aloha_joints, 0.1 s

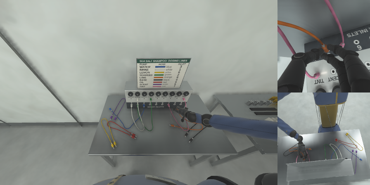R joints 53 72 -97 117 5 -47 19, 721 -432 955, 77 -3 -64, 25 93 25, 0, tips 0 -10 176, 15 18 178, -15 -1 173. Torso joints 927. Base. Camera 138 -11 1748, 73 -1 -68, -1 -100 -1
[0.927, 1.258, -1.693, 2.042, 0.092, -0.814, 0.331, 0.00, 0.000, -0.010, 0.176, 0.015, 0.018, 0.178, -0.015, -0.001, 0.173, 0.927, 0.000, 0.000, 0.000]

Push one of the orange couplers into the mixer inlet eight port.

[0.933, 1.229, -1.697, 1.998, 0.085, -0.813, 0.345, 0.00, 0.000, 0.013, 0.163, 0.015, -0.004, 0.169, -0.015, -0.010, 0.169, 0.927, 0.000, 0.000, -0.001]
